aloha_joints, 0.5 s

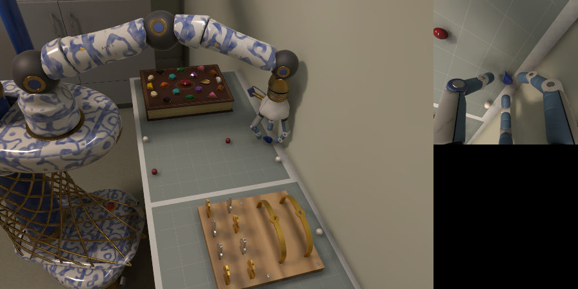R joints -21 68 -40 45 39 75 -29, 700 79 36, 4 2 -100, 93 36 4, 47, tips 0 -32 146, 28 16 147, -27 16 147. Torso joints 521. Base. Camera 545 -653 711, -1 70 -72, 99 8 7
[-0.365, 1.179, -0.704, 0.789, 0.685, 1.304, -0.501, 0.33, 0.000, -0.032, 0.146, 0.028, 0.016, 0.147, -0.027, 0.016, 0.147, 0.521, 0.000, 0.000, 0.000]

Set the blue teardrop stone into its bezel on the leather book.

[-0.367, 1.190, -0.701, 0.803, 0.690, 1.279, -0.483, 0.27, 0.000, -0.027, 0.146, 0.023, 0.013, 0.147, -0.023, 0.013, 0.147, 0.521, 0.000, 0.000, 0.000]
